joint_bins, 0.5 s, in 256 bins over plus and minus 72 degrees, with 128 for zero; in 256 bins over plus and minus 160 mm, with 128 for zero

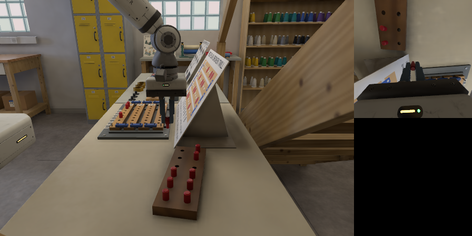R joints -16 36 99 0 45 106, 595 151 99, 1 0 -100, -100 0 -1, 12. Torso joints 536. Camera 636 -512 348, -2 94 -35, 100 2 -1

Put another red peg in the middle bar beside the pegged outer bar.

106 127 131 128 126 150 1 128
